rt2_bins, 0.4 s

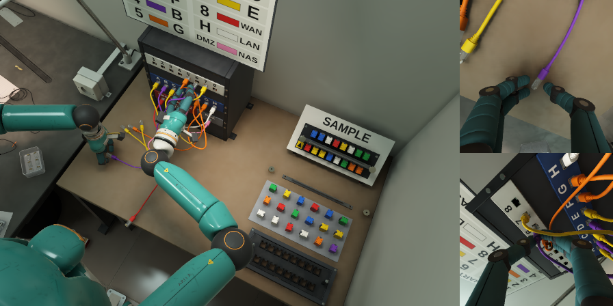R 668 -39 291, 99 15 1, -7 54 -84, 13, tips 0 -6 145, 12 12 143, -12 35 147. L 473 184 17, -1 1 -100, -87 -49 1, 21, tips 0 20 146, 12 -18 147, -12 -18 147. Base. Camera 160 -395 1171, 40 17 -90, 46 -89 3

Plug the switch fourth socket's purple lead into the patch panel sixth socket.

0 125 127 130 127 149 156 255 128 128 128 128 128 128 128 128 128 128 128 128 128 128 128 209 128 127 128 128 128 128 128 128 128 128 128 128
